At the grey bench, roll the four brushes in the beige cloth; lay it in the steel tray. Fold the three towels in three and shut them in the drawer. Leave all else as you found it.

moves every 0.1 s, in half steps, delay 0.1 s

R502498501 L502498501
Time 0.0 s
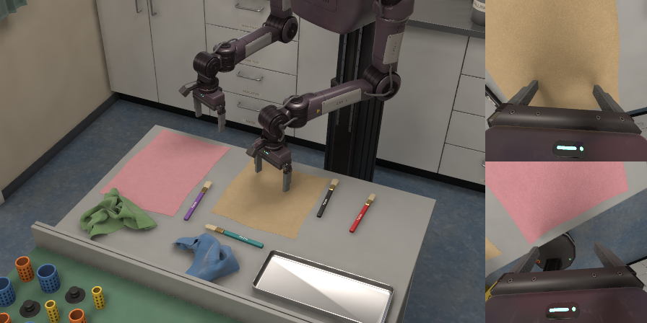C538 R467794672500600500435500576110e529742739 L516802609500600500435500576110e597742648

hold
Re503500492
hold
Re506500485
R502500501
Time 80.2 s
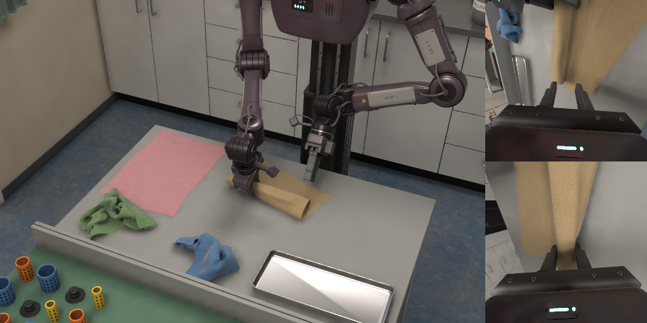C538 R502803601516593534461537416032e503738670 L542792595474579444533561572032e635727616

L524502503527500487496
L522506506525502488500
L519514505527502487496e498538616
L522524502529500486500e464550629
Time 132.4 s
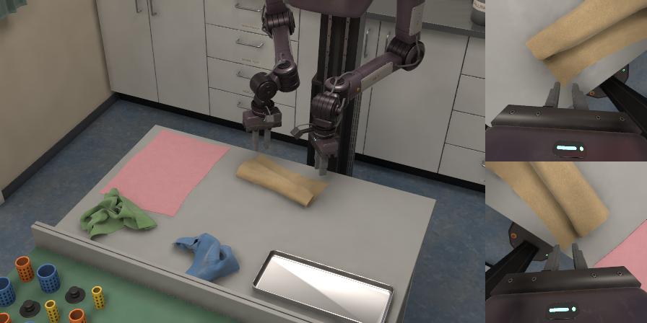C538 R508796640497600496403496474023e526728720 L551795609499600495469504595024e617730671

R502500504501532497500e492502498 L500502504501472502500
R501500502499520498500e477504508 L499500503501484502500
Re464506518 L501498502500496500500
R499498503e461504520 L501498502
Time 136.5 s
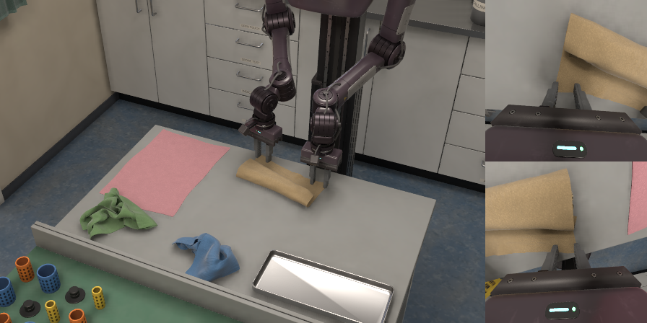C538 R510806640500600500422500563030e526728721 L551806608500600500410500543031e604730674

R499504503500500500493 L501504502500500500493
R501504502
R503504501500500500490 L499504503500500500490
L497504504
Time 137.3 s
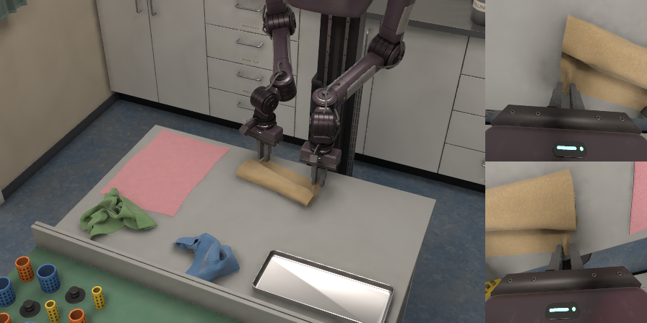C538 R511806640500600499422500563014e526728720 L550806608500600500410500543014e604730674

R503504501502500499497 L500504504502500499497
L497504504
R501504502 L497506504500500500495
R503504501
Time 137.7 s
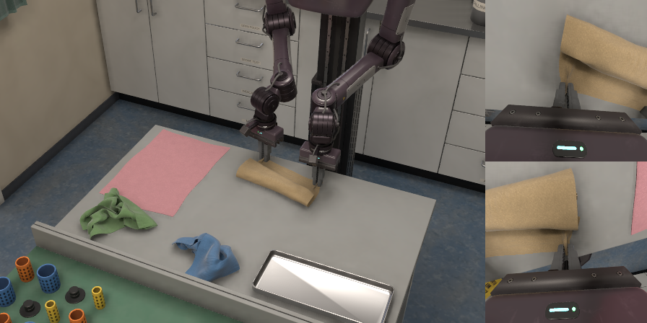C538 R511806639500600500422500563007e526728720 L550806608500600500410500543004e603730673

L500504504
R503504501
hold
hold
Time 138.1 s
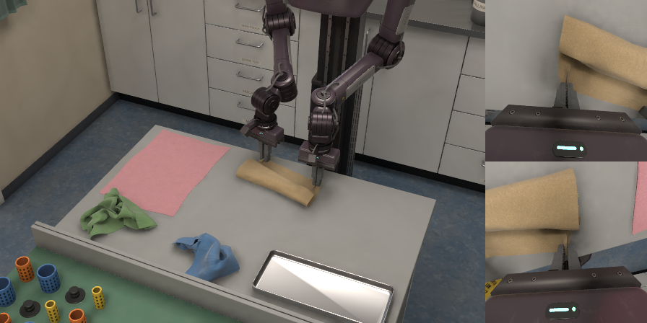C538 R511806639500600500422500563007e526728719 L549806609500600500410500543002e603730674

hold
hold
hold
hold
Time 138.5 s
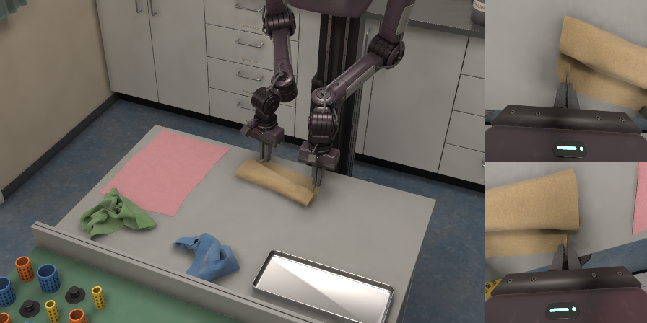C538 R511806639500600500422500563007e526728719 L549806609500600500410500543002e603730674

hold
hold
hold
R499490498496496502500 L499490503498500501500
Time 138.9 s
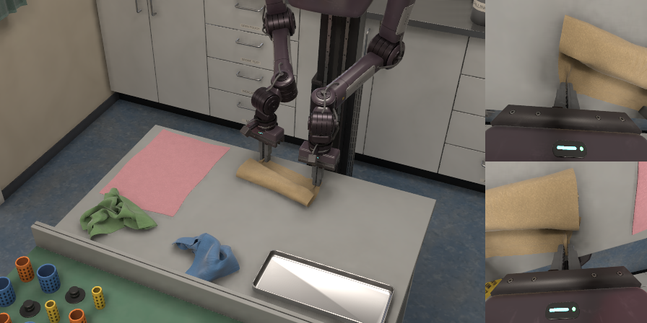C538 R511806639500600500422500563007e526728719 L549806609500600500410500543002e603730674

R497476495493494504500 L498476501495500503500
R494468494491494505500 L499468498492498502500
R494468494493494504500 L500468500492498502500
R492468490493494504500 L499468498491500505500
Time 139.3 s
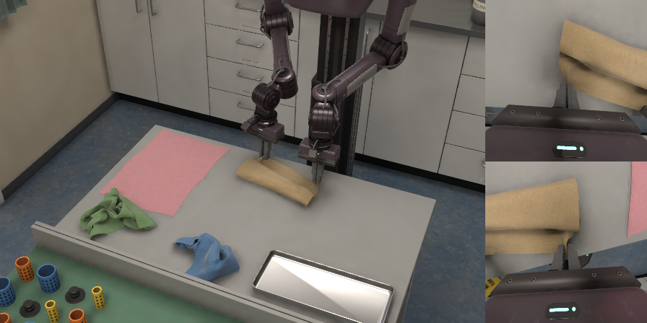C538 R511802638498600496420501560007e524729722 L549802608499600496409500542002e606730674

R491470484491494505500 L497470495491500505500
R491472484489494506500 L496472493490500503500
R490474482489494506500 L495474491489500504500
R490474482491494505500 L495474491489500506500
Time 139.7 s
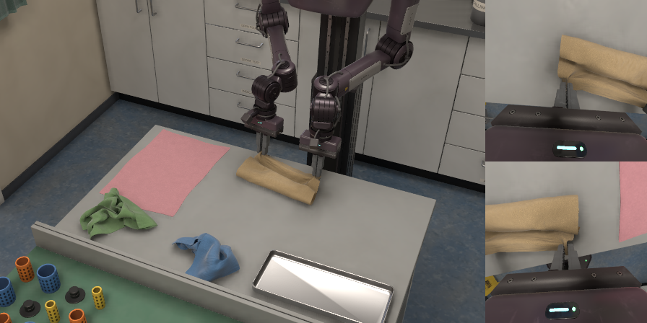C538 R509796634495599489417502556007e520729723 L548796607496599490409501542002e610730674

R489474481491494505500 L497474490491500505500
R489474481489494506500 L497474490491500505500
R490474478489494506500 L494474489489500506500
R491474480491494505500 L494474489489500504500
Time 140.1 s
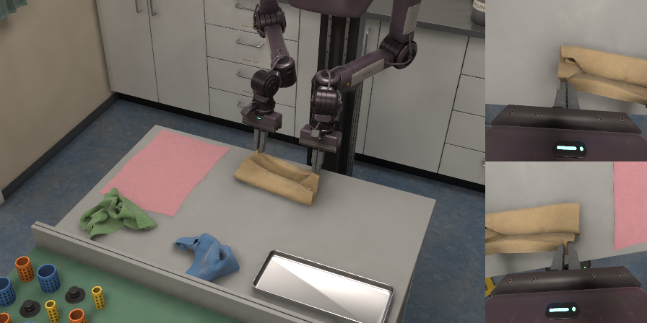C538 R506790630492598482415502552007e518729724 L547790605492598482409500542002e613730674

R491474480490494508500 L494474489489500504500
R492472482490494508500 L497472490489500506500
R491470484489494506500 L495470491489500506500
R492470486488494507500 L496472493489500504500
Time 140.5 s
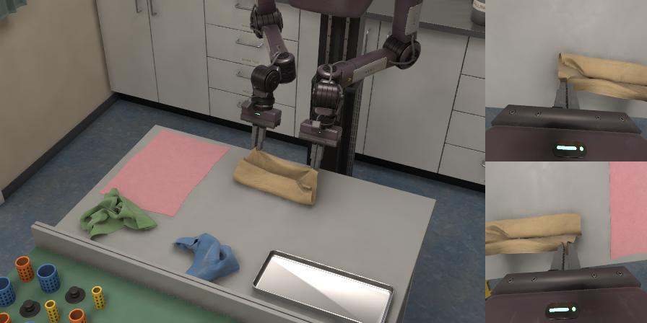C538 R504785625488596475412501548007e515730723 L546785602488596474409500542002e615730674

R494470485489494509500 L496472493487500505500
R494470485489492509500 L497470490488500507500
R493472488490494508500 L496472493489500506500
R497484495493496504500 L498482496
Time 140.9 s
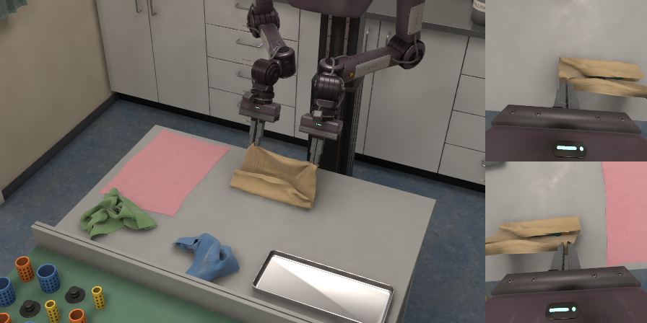C538 R503778621484593466410500543007e513730725 L545778600484593466409500542002e618730674

R499494498
hold
L501498502
L501498502498500501500
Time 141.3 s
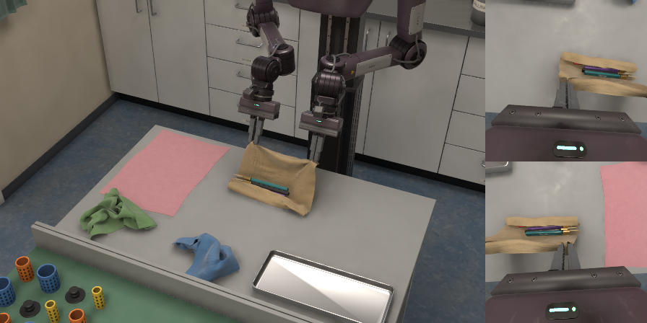C538 R502776621483591463409500542007e512729726 L544776599483592464409500542002e619730673

R501498502
hold
hold
hold
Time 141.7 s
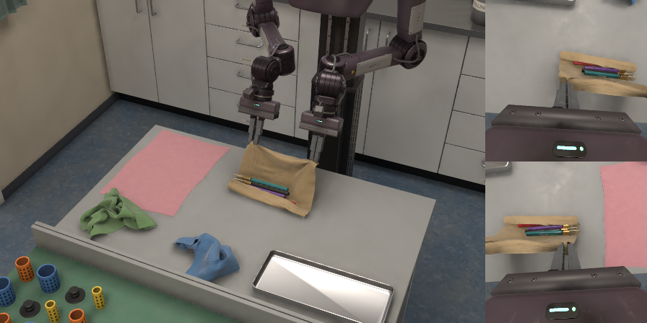C538 R502776621483591463409500542007e512729725 L544776599483591463409500542002e620730674

R500498500 L500498500
R498488496496502502500 L498488496496500502500
R498478492493502504500 L496478493493500504500
R496474489491500505500 L498472492491500505500
R494472489491500505500 L498472492490500503500
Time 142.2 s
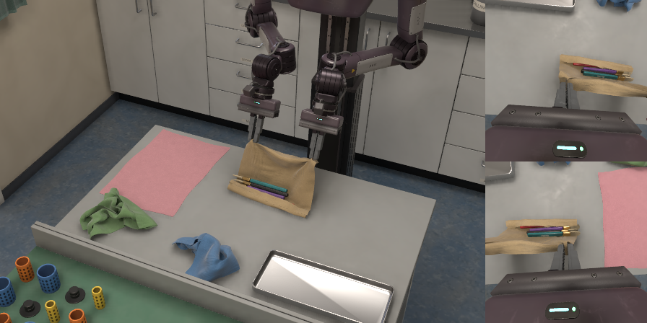C538 R502774619482590461409500542007e511730725 L544774598482590461409500542002e620730673

R495472491491500505500 L498474492490500503500
R495472491490500503500 L497474490491498505500
R494472489490500503500 L496472493489498506500
R495474491491500505500 L496472493489500506500
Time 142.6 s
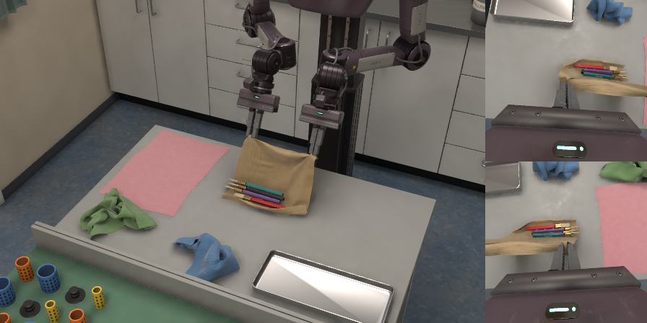C538 R500767616479586454409500542007e509730725 L543767596479586454409500542002e622730671

R497472490489500506500 L498472492491500505500
R498472492489500506500 L498472492490500503500
R496472493491502505500 L496472493489500504500
R495472491490500503500 L496472493489500506500
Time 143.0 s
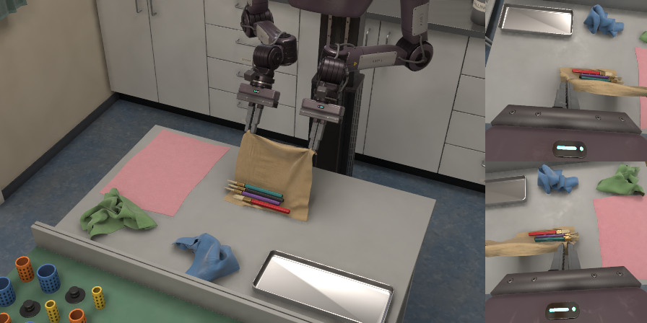C538 R499762614475582448409500543007e507730725 L542762594476582448409500542002e623730670

R496472493490500503500 L497472495491500505500
R497472495489500506500 L497470495490500503500
R498470492489500506500 L497470495489500504500
R497474495491500505500 L497474495489500506500
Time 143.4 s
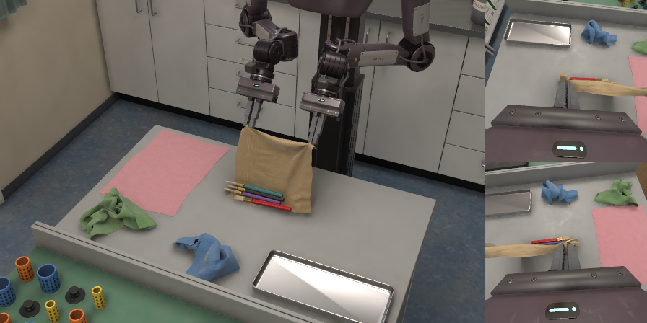C538 R498756612473577442409500542007e506730725 L541755592473577442409500542002e624729669

R498482496495500503500 L499484498
hold
hold
hold
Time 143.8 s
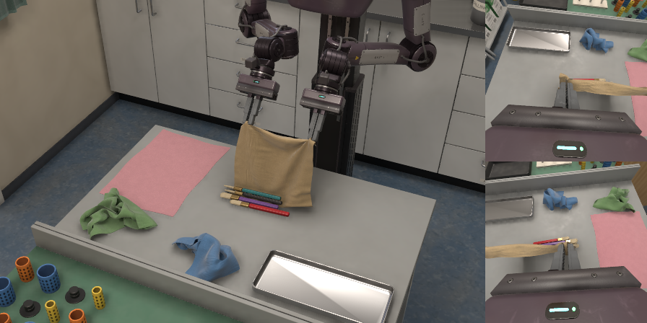C538 R498753611471575440409500543007e505730725 L541753591472574439409500542002e625729669

hold
hold
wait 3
R501498502498500501500 L501496502
R501488502495500503500 L500486500496500502500
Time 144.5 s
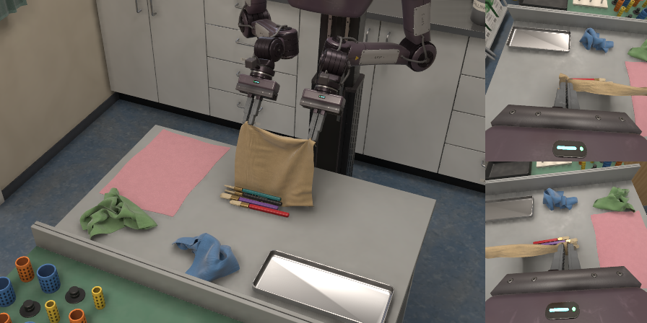C538 R498753611472575440410500543007e505730725 L541753591472574439409500542002e625729669

R501476502492500502500 L500474500492500502500
R499470503492500502500 L501470502490500503500
R499468503491500505500 L503470501491500505500
R501470502491500505500 L502470499493500504500
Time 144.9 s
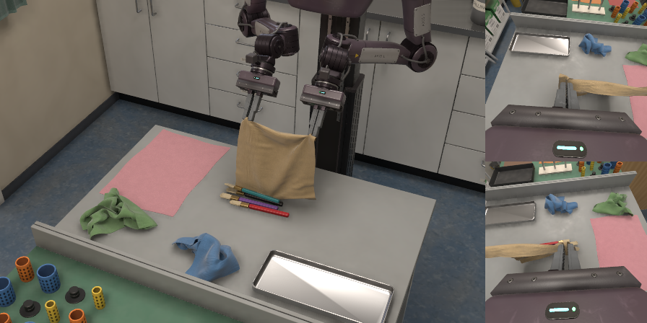C538 R498749611470571436410500543007e505729726 L541748591470571436409500542002e626729668

R501470502491500505500 L500470500493500504500
R500470500491500505500 L501470502492500502500
R501470502493500504500 L503470501490500503500
R499470503492500502500 L503468501491500505500
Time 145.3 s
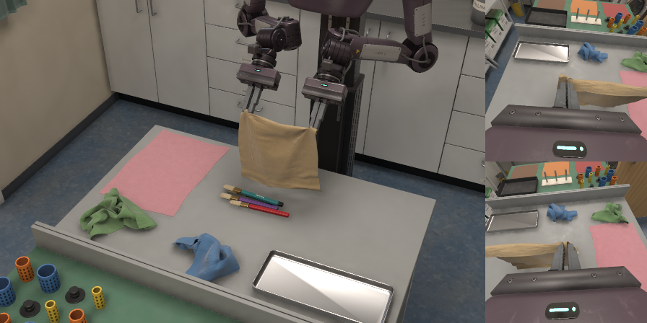C538 R498742611468566432409500542007e504729726 L541742591469566432409500542002e626729667

R501470502492500502500 L501470502493500504500
R501470502493500504500 L501470502493500504500
R503468501493500504500 L501470502492498502500
R503468501493500504500e493502492 L503470501492498502500
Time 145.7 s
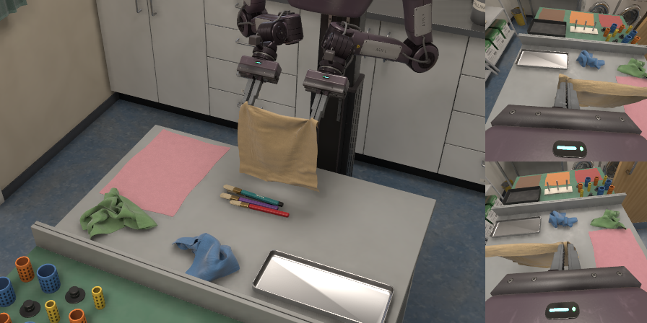C538 R498736611467561428409500542007e504729726 L541736590466561428409500542002e626729667

R501472502493500504500e486500492 L503472501493500504500
R501482502e487500493 L501482502
Re495502496
hold
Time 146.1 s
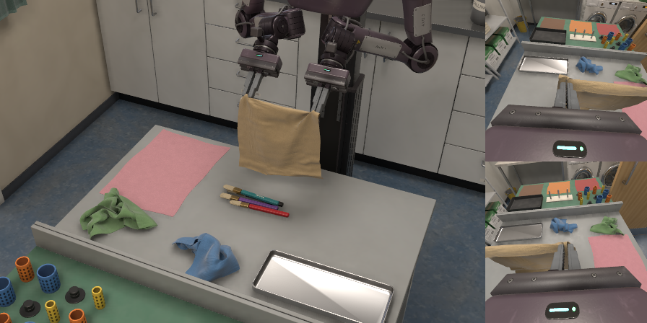C538 R498731611465557426409500542007e502729724 L542731590466557426409500542002e626729666

hold
hold
hold
hold
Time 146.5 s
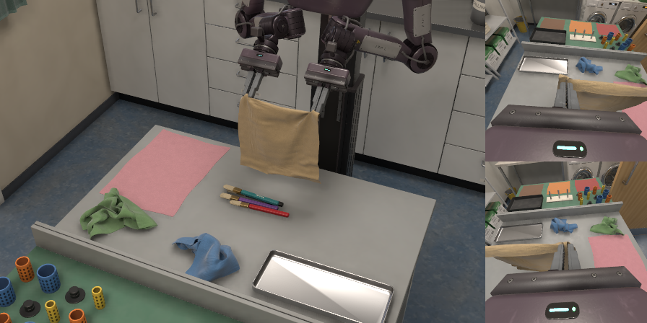C538 R498731611465557426409500542007e502730724 L542730590466557426409500542002e626729666

hold
Le502500487
L499498503e508498466
Le514494451
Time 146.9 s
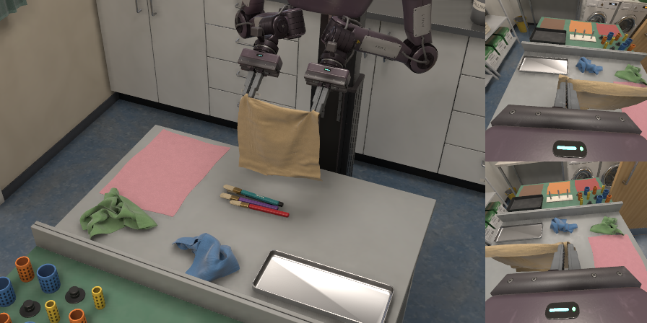C538 R498731611465557426409500542007e503730724 L542730590466557426409500542002e626729665

Le511494462
hold
L502498504
hold
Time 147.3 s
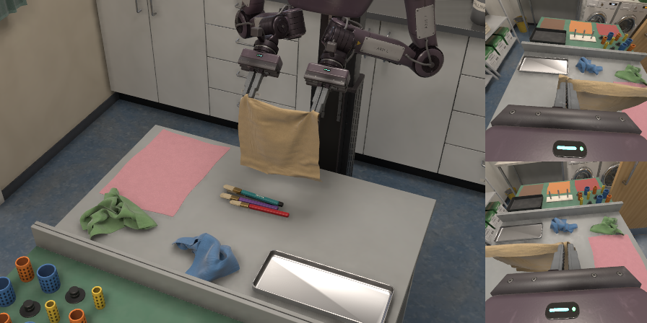C538 R498731611465557426409500542007e503730724 L541731590466557426409500542002e628728658

hold
hold
Re489500497
Re465498487
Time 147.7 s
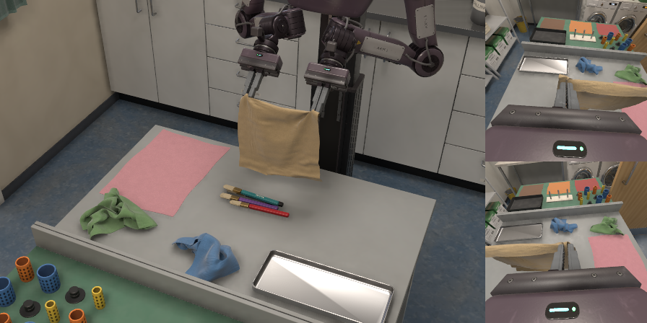C538 R498730611465557426409500542007e503730724 L542730590466557426409500542002e628728658

Re446496477
Re442494473
Re459494479
hold
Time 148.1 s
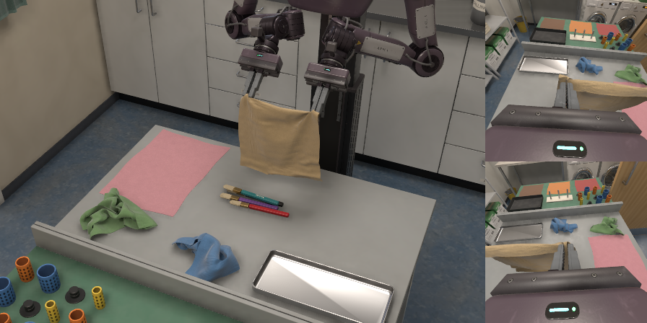C538 R498731611465557426409500542007e493729720 L542730590466557426409500542002e628728658

hold
hold
B500503500
B500511500
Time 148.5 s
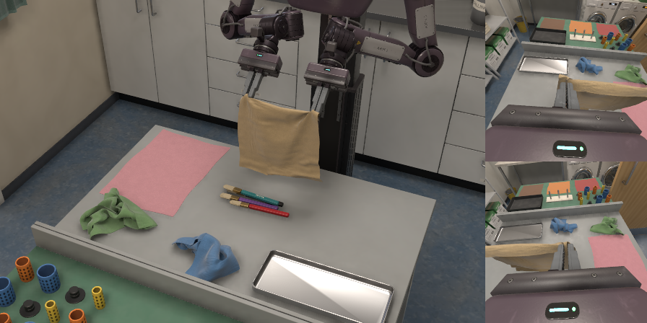C538 R498731611465557426409500542007e491728719 L542730590466557426409500542002e628728658

B501522500
B502534500
B502543499
B502550499
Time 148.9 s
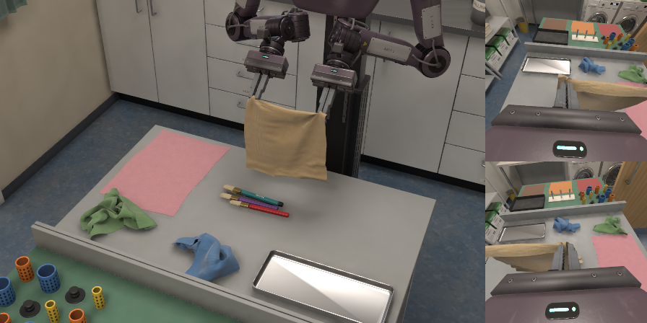C538 R504731608466557426409501542007e499728715 L548730587466557425409501542002e636728654

B502555500
B503557500
B503556499
B502553499
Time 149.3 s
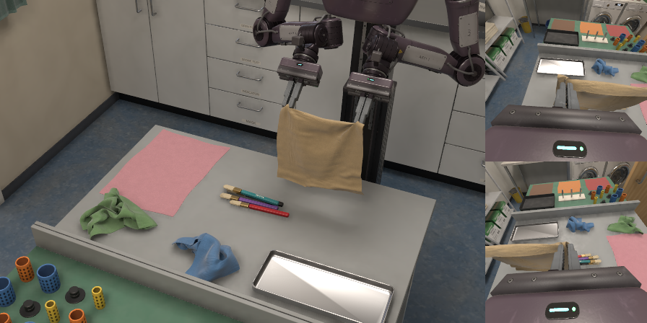C538 R527730596465557426409500542007e520728704 L570730575465557426409500542002e657728644

B502548500
B502540500
B501531500
B501520500
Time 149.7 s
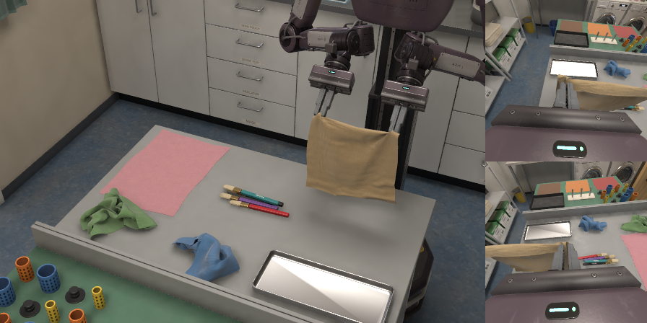C538 R546730586465557426410500543007e539728695 L590730565465557426409500542002e676728634

hold
hold
hold
hold
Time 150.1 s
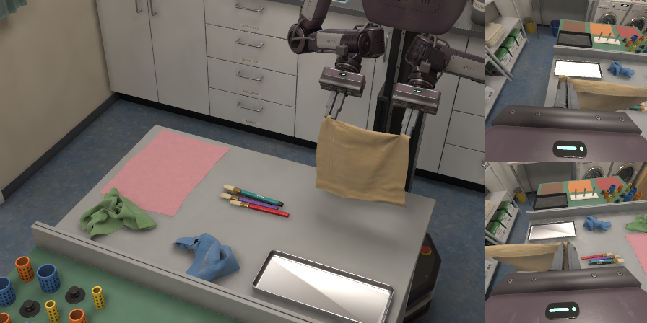C538 R550730584465557426410500543007e543728693 L594731563465557426409500543002e680728631

hold
hold
hold
hold
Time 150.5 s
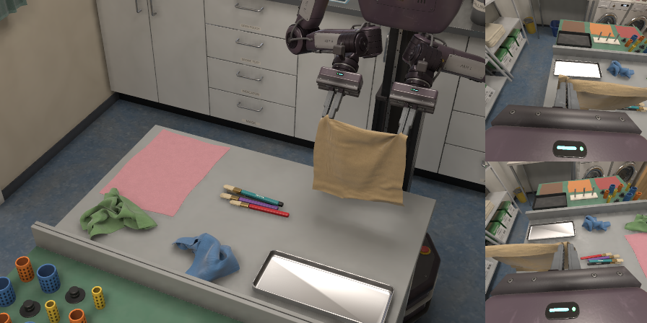C538 R549731584465557426409500543007e543728692 L593730563465557426409500542002e680728631

hold
hold
hold
hold
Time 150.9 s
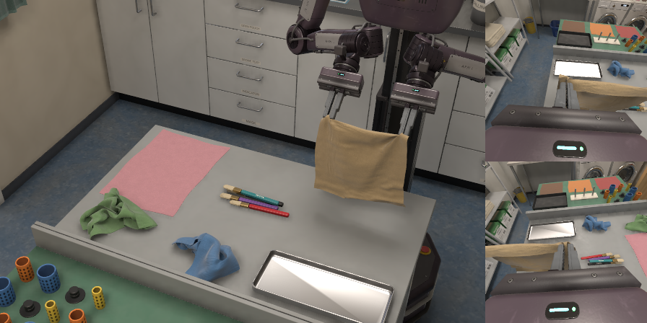C538 R550731584465557426410500543007e543728692 L593730563465557426409500542002e680728631

hold
hold
hold
R483496466e519506485 L483496466e478504494
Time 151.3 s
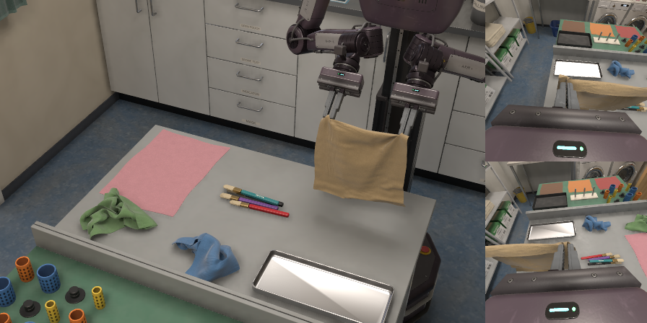C538 R550731584465557426410500543007e543728692 L593730563465557426409500542002e680728631

R465494428e519506464 L466494430
R460496415 L460496415
R460498417 L461496418
R465498425 L466496427
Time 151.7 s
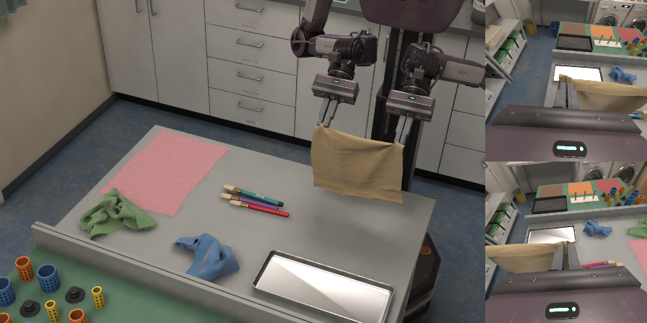C538 R544730572465557426410500543007e546729686 L588730551466557426409501542002e674729627

R468496433 L468496433
R468498433 L468498433
R468504431e514496451 L467504432
R471510436e511494455 L469510437
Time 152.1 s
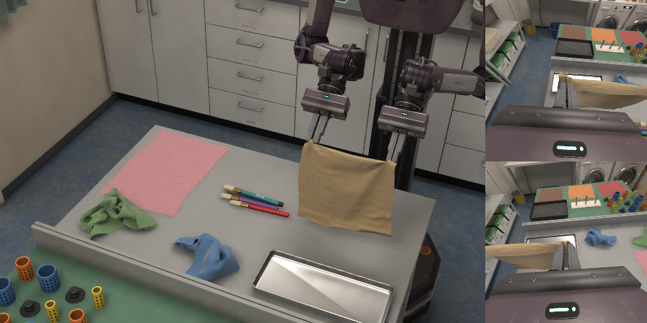C538 R536730555465557426410500543007e548729676 L580730535466557426409501542002e664729623

R475514447e515494464 L475514447
R487518473502498499500e514498481 L487518473503500501500
R499522498503498498500e509500495 L499524498504500500500
R507530512505500497500 L506532515505500497500
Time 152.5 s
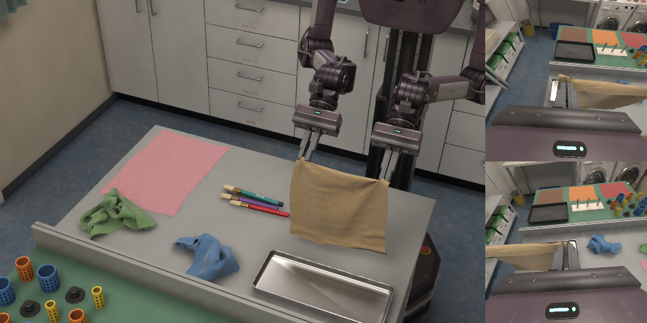C538 R530734544466558426409500542007e551728669 L574733523466558426409500542002e656728621

R510536517505500497500 L508536518505500497500
R512540521509500495500 L511540519509500495500
R511542524510500494500 L512540521510500494500
R513542527512500493500 L514540529513500495500
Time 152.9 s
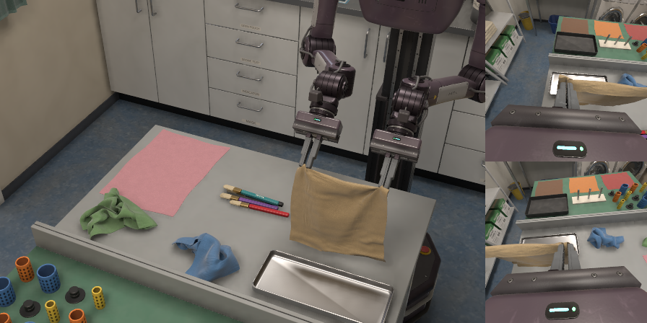C538 R532741547467563429409500542007e552729672 L576741526467563429409500542002e657729624

R515540535513500495500 L515540535513500495500
R518538540513500495500 L518540540512500493500
R520540544513500495500 L520540544512500493500
R522540543512500493500 L523540545513500495500
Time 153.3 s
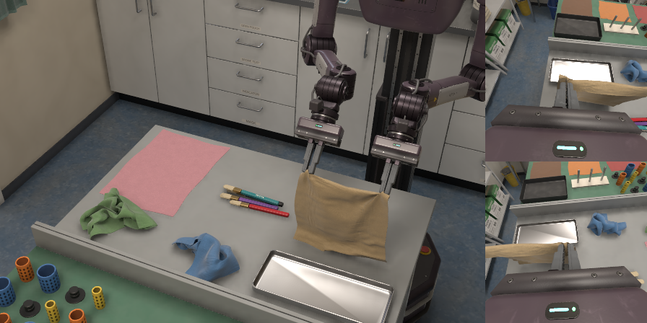C538 R535750552470570435409500542007e554729676 L579750532470570435409500542002e659730627

R522540543512500493500 L520540544513500495500
R519540542513500495500 L518540540512500493500
R518540540513500495500 L518540540512500493500
R517540539513500495500 L519540538513498495500
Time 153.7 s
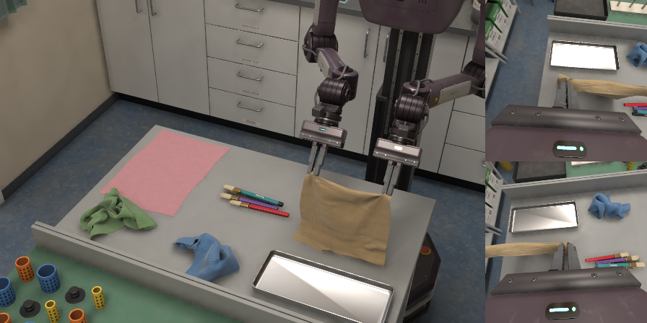C538 R540760563474578443409500542007e555730681 L583760542473578443410500543002e663730632

R519540538515500494500 L519540538515498494500
R520540539514500492500 L519540538514500492500
R519540538512500493500 L517540539512500493500
R517540539513500495500 L518540540513500495500
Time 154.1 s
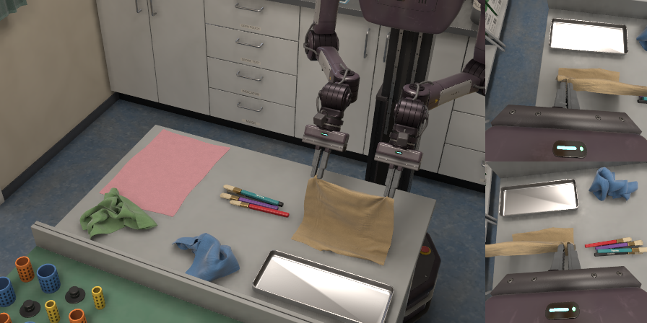C538 R543769571478584451409500542007e557730685 L587769550478584451409500542002e665730636

R517538539513500495500 L517538539513500495500
R517538539512500493500 L519538538512500493500
R519538538514500492500 L519538538512500493500
R520538539515500494500 L520540539515500494500
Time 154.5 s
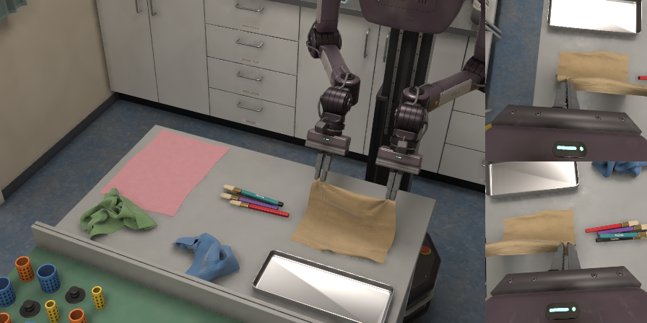C538 R547778579482590460409500542007e559730689 L591778558482590459409500542002e666730640

R520538539513500495500 L517540539515500494500
R518540540513500495500 L518540540515500494500
R518540540514500492500 L519540542515500494500
R519540542514500492500 L519540542514500492500
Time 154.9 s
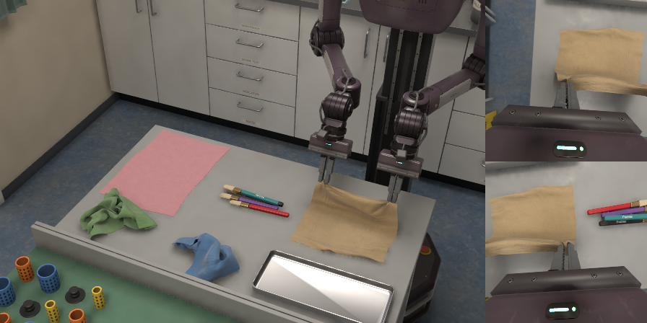C538 R551786586485594468409500542007e561730692 L594786566485594468409500542002e667730644

R522540543515500494500 L521540541514500492500
R521538541515500494500 L520536539515500494500
R520534539514500492500 L518534540515500494500
R517530539514500492500 L518530540512500493500
